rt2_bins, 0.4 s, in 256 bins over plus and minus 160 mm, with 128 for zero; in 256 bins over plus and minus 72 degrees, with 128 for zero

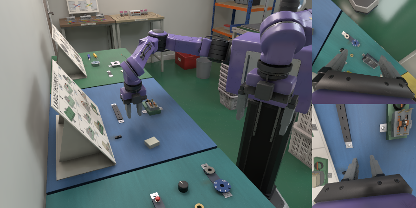R 491 -397 910, -7 -11 -99, -89 45 1, 35. L 540 101 1099, 0 0 -100, 0 100 0, 94. Camera 1083 216 1426, -67 -56 -49, -63 77 -2

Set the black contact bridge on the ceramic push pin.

0 183 134 113 136 125 131 159 128 128 128 128 128 128 0
